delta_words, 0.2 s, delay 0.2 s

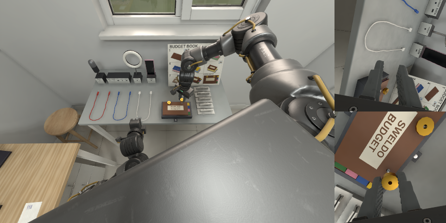R 100 638 470, 0 100 0, -75 0 66, 23. L -157 598 289, -7 58 81, -8 -82 57, 21. Base. Camera 728, 0 86 51, 100 0 0

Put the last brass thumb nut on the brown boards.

R right 1 down 15 near 3 ccw 13 close 23 L right 0 B500500500
